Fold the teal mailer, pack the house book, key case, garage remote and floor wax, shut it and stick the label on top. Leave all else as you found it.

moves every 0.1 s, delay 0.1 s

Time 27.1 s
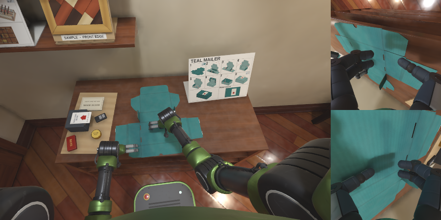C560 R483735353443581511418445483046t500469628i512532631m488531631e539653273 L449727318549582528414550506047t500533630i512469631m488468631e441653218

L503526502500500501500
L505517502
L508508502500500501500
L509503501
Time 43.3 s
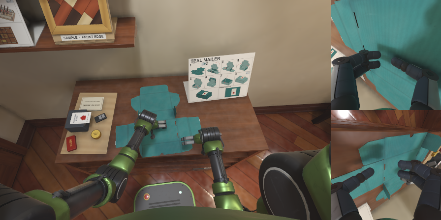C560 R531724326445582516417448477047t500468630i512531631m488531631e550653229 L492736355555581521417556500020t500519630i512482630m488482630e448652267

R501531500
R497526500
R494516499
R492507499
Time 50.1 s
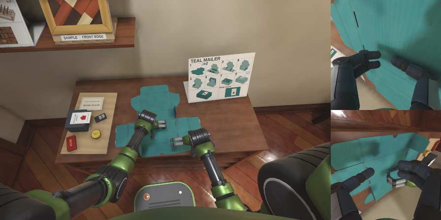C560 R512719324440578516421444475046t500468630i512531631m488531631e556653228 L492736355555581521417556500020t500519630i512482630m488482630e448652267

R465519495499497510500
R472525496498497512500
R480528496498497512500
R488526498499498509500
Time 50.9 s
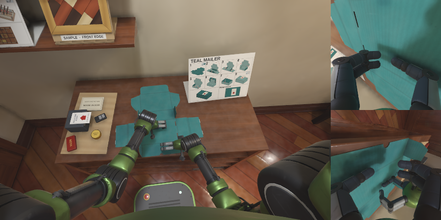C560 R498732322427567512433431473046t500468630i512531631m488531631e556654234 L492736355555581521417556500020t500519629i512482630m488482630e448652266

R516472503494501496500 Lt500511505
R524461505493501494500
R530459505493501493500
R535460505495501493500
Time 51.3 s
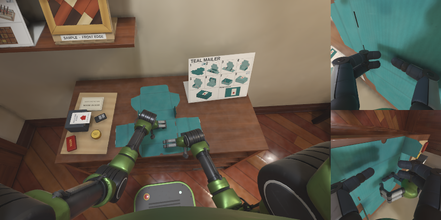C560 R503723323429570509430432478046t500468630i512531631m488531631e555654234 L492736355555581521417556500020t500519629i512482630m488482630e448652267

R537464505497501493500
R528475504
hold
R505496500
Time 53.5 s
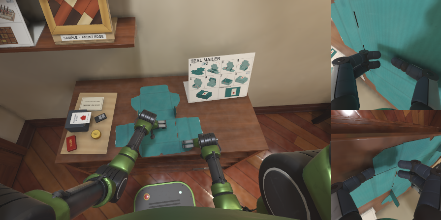C560 R531736326448583519415452478045t500469629i512531631m488531631e551653230 L492736355555581522417556500020t500519630i512482630m488482630e448652267

hold
R496500499499499502500
R497495499499498505500t500498502
R497489499499498509500
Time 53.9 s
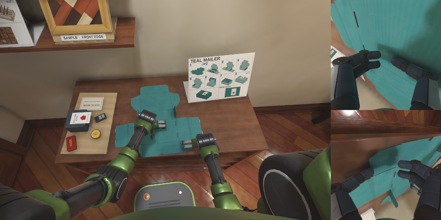C560 R530736326449584519415453478047t500467629i512531631m488531631e551653230 L492736355555581522417556500020t500519630i512482630m488482630e448652267

R496481499499497512500
R494475499499497512500t500502500
R489471498t500504500
R481470498t500506499
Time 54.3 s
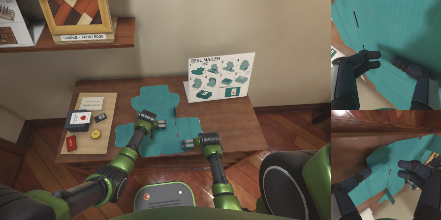C560 R529731325440578517421444476052t500462631i512531631m488531631e549653229 L492736355555581521417556500020t500519630i512482630m488482630e448652267

R472471497t500507499
R467475496500500499500t500503499
R462481495500501497500t500500499
R459490495500501497500
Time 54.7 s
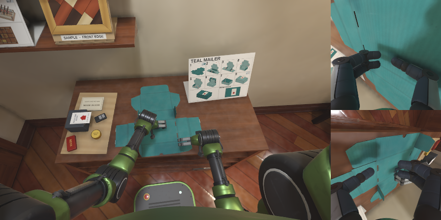C560 R522721324437576516423442475046t500468630i512531631m488531631e552652227 L492736355555581522417556500020t500519630i512482630m488482630e448652267

R458499495500500499500
R459508495499499504500
R462516495499497509500
R468522495499497512500
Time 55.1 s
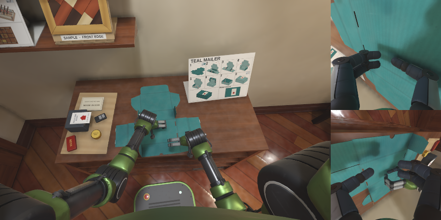C560 R508720323439578517421443476047t500467629i512531631m488531631e557653230 L492736355555581522417556500020t500519630i512482630m488482630e448652267

R476527496499496512500
R484527497499497510500 Lt500510505
R491524499499498507500
R495517499499499504500
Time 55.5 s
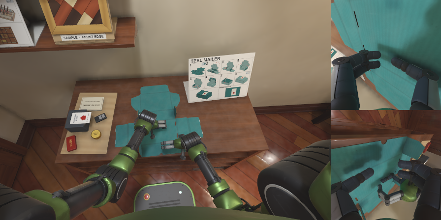C560 R498729322428569513431433473047t500467629i512531631m488531631e556654234 L492736355555581522417556500020t500519630i512482630m488482630e448652267

R498510499
R503496500498500500500
R512479502495500497500
R520465504493501495500
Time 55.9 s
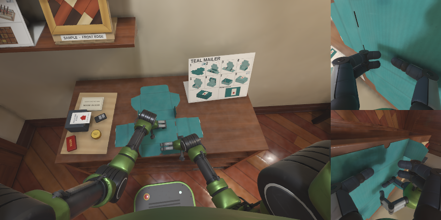C560 R498732322427567512433431474047t500467629i512531631m488531631e556654235 L492736355555581521417556500020t500519630i512482630m488482630e448652266

R527459505493501494500
R533460505495501494500
R537462506497501493500
R533470505498501494500
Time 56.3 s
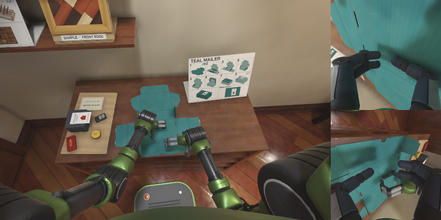C560 R507718323431572508428434480047t500467629i512531631m488531631e554654233 L492736355555581521417556500020t500519630i512482630m488482630e448652267

R522481503
hold
hold
hold
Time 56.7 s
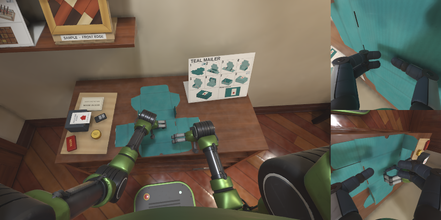C560 R514712324434575507425436481047t500467629i512531631m488531631e553654232 L492736355555581521417556500020t500519630i512482630m488482630e448652267

hold
R513511501503501496500
R527521502505502493500
R537530503507503491500
R538532504507503491500
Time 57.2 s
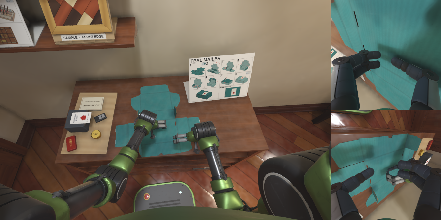C560 R518715324437577509423439480047t500467629i512531631m488531631e553653231 L492736355555581521417556500020t500519630i512482630m488482630e448652266

R533534503507503491500
R527534502506502492500
R519532501
R512529501503501496500
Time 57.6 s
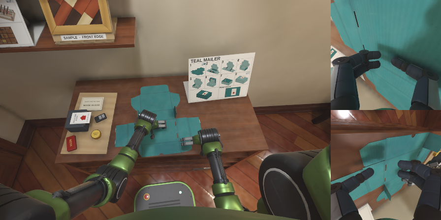C560 R530726325445582517417449479047t500467629i512531631m488531631e551653228 L492736355555581521417556500020t500519630i512482630m488482630e448652267

R505525501 Lt500509504
R501521500
R499513500
hold
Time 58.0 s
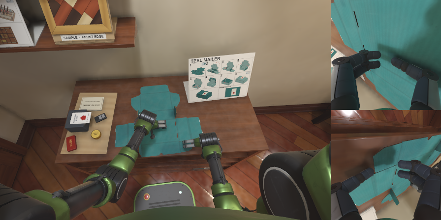C560 R533735326448583519415452478047t500467629i512531631m488531631e550653229 L492736355555581521417556500020t500519629i512482630m488482630e448652266

R499503499t500499501
Rt500498502
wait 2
R496502499t500496503
R493502499 Lt500510505
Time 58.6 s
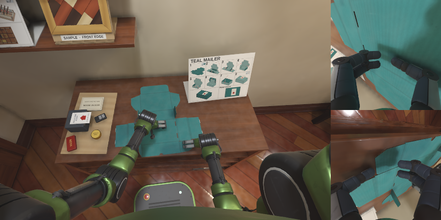C560 R533736326449584520415453478045t500469628i512531631m488531631e550653230 L492736355555581522417556500020t500519629i512482630m488482630e448652267

R490503498
R489503498t500495503
R490503498
R492502498
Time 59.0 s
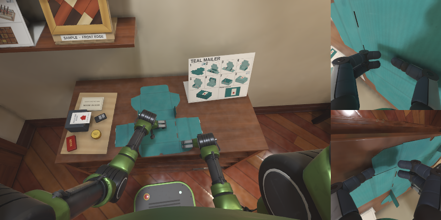C560 R531736326449584520414453478045t500469629i512531631m488531631e551653230 L492736355555581522417556500020t500519629i512482630m488482630e448652267

R494500498499499503500
R495497499499499505500
R496494499499498507500
R497491499499498508500
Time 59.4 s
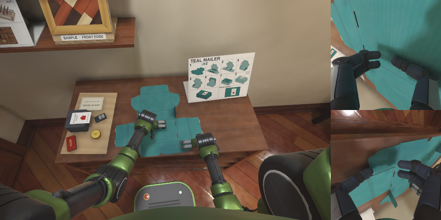C560 R529735326448583519415452478049t500465630i512531631m488531631e551653230 L492736355555581522417556500020t500519629i512482630m488482630e448652267

R497487499499497510500
R497484500499497511500t500504499
R497487500t500506499
R497492500t500508498
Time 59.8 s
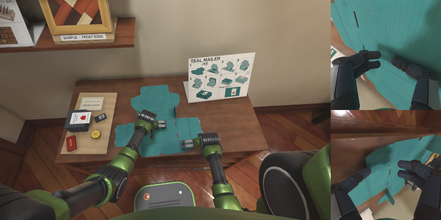C560 R529731325440578517420444476054t500460632i512531631m488531631e549653229 L492736355555581521417556500020t500519629i512482630m488482630e448652267

Rt500509498
Rt500509498
Rt500507498 Lt500509505
Rt500500499
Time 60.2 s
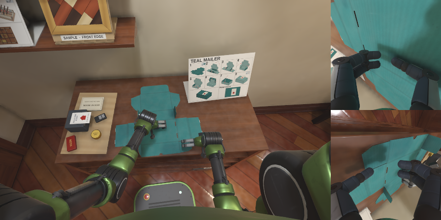C560 R528729325437576516423442475046t500468630i512531631m488531631e549653229 L492736355555581521417556500020t500519629i512482630m488482630e448652267

Rt500498500
hold
hold
R501500499
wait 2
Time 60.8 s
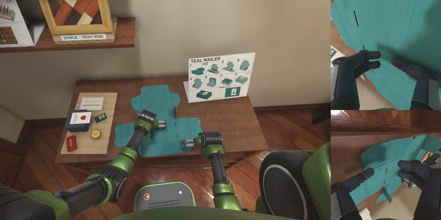C560 R528729325437576516423441475046t500468629i512531631m488531631e549653229 L492736355555581521417556500020t500519629i512482630m488482630e448652267

Lt500510505
hold
hold
R502503501498502491500
R505506502497504482500
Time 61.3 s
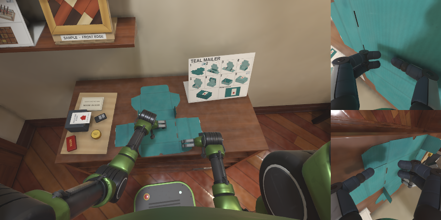C560 R529730325437576516423441475046t500468629i512531631m488531631e549653229 L492736355555581521417556500020t500519629i512482630m488482630e448652267

R507508503496505475500
R508510504496506473500
R507513504497506473500
R505515504499506475500
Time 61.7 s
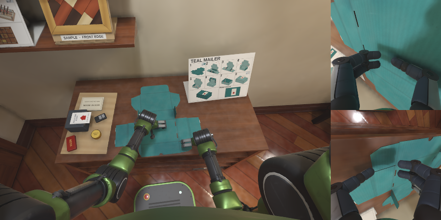C560 R531733325460591515409463483046t500468629i512531631m488531631e552653232 L492736355555581522417556500020t500519629i512482630m488482630e448652267

R503516502500504480500
R501515501501503487500
R498511500501501493500
R495507499
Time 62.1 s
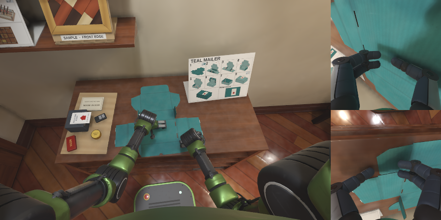C560 R533738326481597516402483488046t500468629i512531631m488531631e554655238 L492736355555581521417556500020t500519629i512482630m488482630e448652266

R493503499
R492503498t500499501
R492503498
R493503498
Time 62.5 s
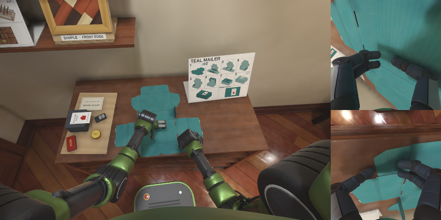C560 R531739326484597516402486488047t500468629i512531631m488531631e554655240 L492736355555581522417556500020t500519629i512482630m488482630e448652267

R494503499
hold
Rt500500502
hold
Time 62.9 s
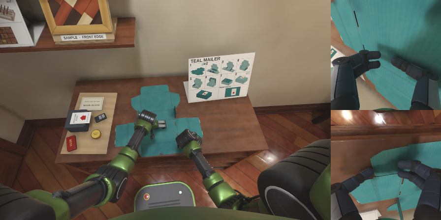C560 R530739326484597516402486488047t500467629i512531631m488531631e554655240 L492736355555581522417556500020t500519629i512482630m488482630e448652267

hold
R498502499499500505500
R497500498498499510500
R497497498499498515500
R498495497500497518500 Lt500511505
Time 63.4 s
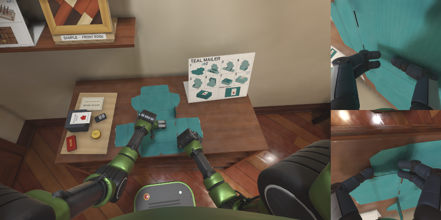C560 R529738326479597515403481488047t500467629i512531631m488531631e554655240 L492736355555581522417556500020t500519629i512482630m488482630e448652267

R499492497501497519500
R500490498502496519500
R500487498503496519500
R500485499503496518500t500503500
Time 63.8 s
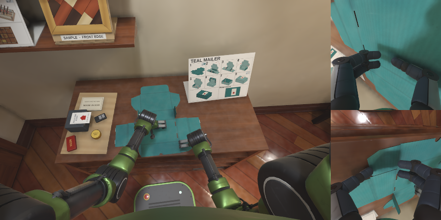C560 R529735325460590515409462484049t500465631i512531631m488531631e554654234 L492736355555581521417556500020t500519629i512482630m488482630e448652266

R499488499502497513500t500504499
Lt500510505
R498497500t500506498
R498499500500500502500
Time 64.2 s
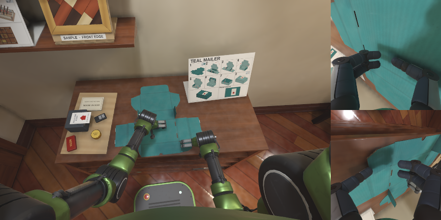C560 R529732325448584516415451480050t500464631i512531631m488531631e551653230 L492736355555581522417556500020t500520630i512482630m488482630e448652267

Rt500507498
hold
Rt500507498
R497497500501499503500
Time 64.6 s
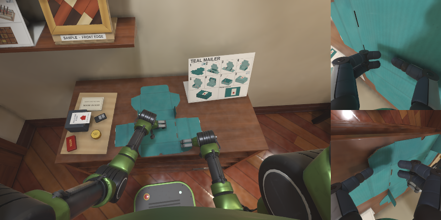C560 R529732325447583516415450480048t500466630i512531631m488531631e551653230 L492736355555581521417556500020t500520630i512482630m488482630e448652266

R497492500501499506500
R496488499502498509500t500506498 Lt500509505
R494485499502498511500
R492485499502497509500
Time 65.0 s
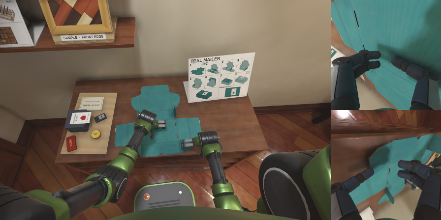C560 R529729325442580516419446478047t500468629i512531631m488531631e550653229 L492736355555581521417556500020t500520630i512482630m488482630e448652267

R490485499501498506500
R484484498t500504500
R476481497t500503501
R466481496500500500500
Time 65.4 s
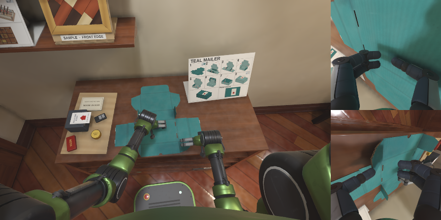C560 R526724325438577516422442476043t500471627i512531631m488531631e550653227 L492736355555581522417556500020t500520630i512482630m488482630e448652267

R459485495500501497500t500500503
R455493494t500497503
R455501494500500500500t500494504
R457510494499499505500t500492504 Lt500509505
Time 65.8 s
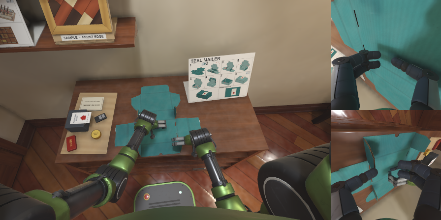C560 R514718324441579518420445477039t500475627i512531631m488531631e555652228 L492736355555581522417556500020t500519630i512482630m488482630e448652267

R461519494499497510500t500490505
R468526494498497513500t500488505 Lt500509505
R475529496499496514500t500491503
R483527497499497511500t500495500
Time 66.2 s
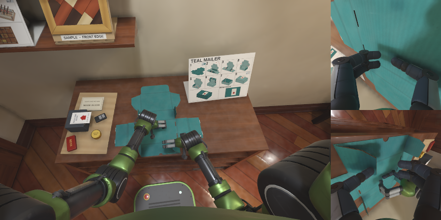C560 R501724322433573515426437475048t500466632i512531631m488531631e558653231 L492736355555581521417556500020t500519629i512482630m488482630e448652266

R490524498499498507500
R495517499499499504500t500500499
Rt500501499
R503498499498500500500t500499500
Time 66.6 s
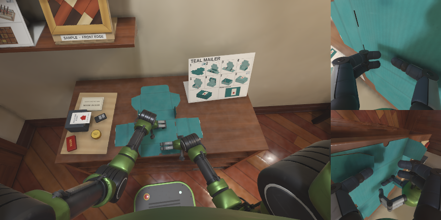C560 R498731322427567513432431474048t500466629i512531631m488531631e556654234 L492736355555581522417556500020t500519630i512482630m488482630e448652267

R510482500495500498500t500498501
R519468503493501496500
R527459505493501494500
R533460505494501494500t500501500
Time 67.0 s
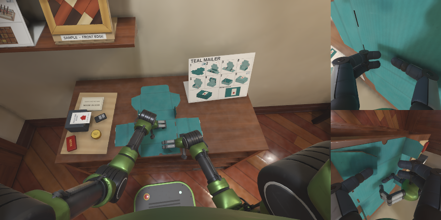C560 R502725322429570510430432478049t500465630i512531631m488531631e556654234 L492736355555581521417556500020t500519630i512482630m488482630e448652266

R538461505496501493500t500502500
R533469504498501494500
R522481502
R510492500
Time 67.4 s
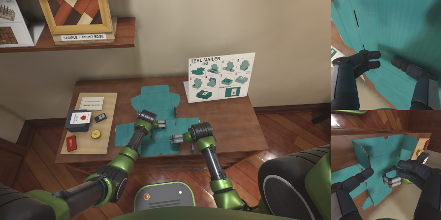C560 R513713323434575508425436482048t500467630i512531631m488531631e554654232 L492736355555581521417556500020t500519630i512482630m488482630e448652266

hold
hold
hold
hold
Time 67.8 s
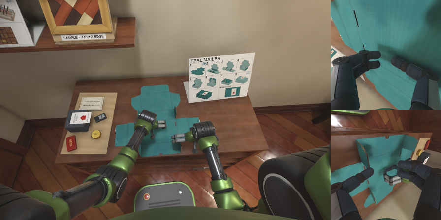C560 R514712323435575508425437482047t500467630i512531631m488531631e553653231 L492736355555581521417556500020t500519630i512482630m488482630e448652266

R503501496507505491500t500504500i500496500m500496500
R505502492515510482500t500511500i500490500m500495500
R508506487521513475500i500495500m500495500
R509510486524513473500t500506499i500495500m500495500
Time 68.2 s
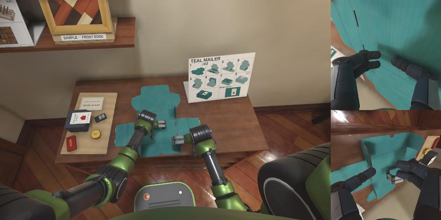C560 R516713322445582518416448482036t500474630i512526631m488528631e556653228 L492736354555581521417556500020t500519630i512482630m488482630e448652266

R511516485525511472500t500502499i500496500m500495500
R511518486525509474500t500501500i500499500m500499500
R508514491519506481500t500504498i500498499m500498499
Rt500501500i500499500m500498500
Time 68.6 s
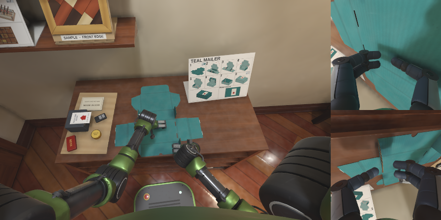C560 R520719318479585548402485484028t500478629i512522631m488523631e573649228 L492736355555581522417556500020t500519630i512482630m488482630e448652267

Rt500502499i500497499m500497499
Rt500498501i500499500m500498500 Lt500510504
hold
hold
R499506503t500505500i500496500m500496500
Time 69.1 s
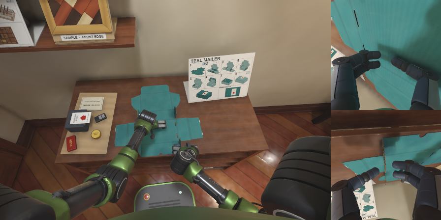C560 R520719318482584551402488485026t500478629i512521630m488521630e574650229 L492736355555581522417556500020t500519629i512482630m488482630e448652267

R498512507t500505500
R496519511t500505500i500495500m500496500
R495522514t500505500i500495500m500496500 Lt500509505
R495520512t500505500i500496500m500496500
